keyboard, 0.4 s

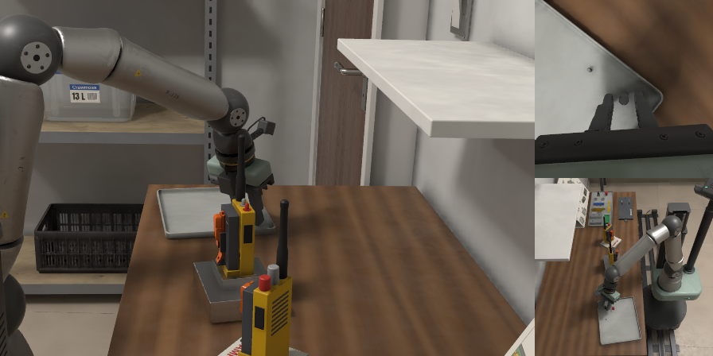R -17 502 1298, 19 94 27, 81 0 -58, 29. Base. Camera 527, 1 31 95, 100 -3 0

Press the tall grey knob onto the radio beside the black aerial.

> f1 x29
